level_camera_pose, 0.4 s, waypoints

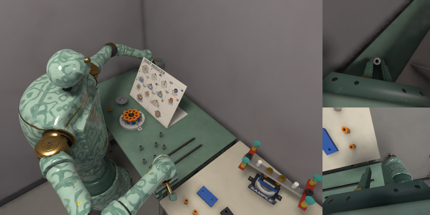R 6 887 367, 0 100 0, -81 0 -58, 30. L -19 975 1293, 46 87 -19, -39 0 -92, 17. Base. Camera 1002, 0 71 71, 100 0 0
R502722342500600500419500442030 L495744573546587481461500408017 B500500500

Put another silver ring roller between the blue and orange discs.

L497714568545587479458500409000
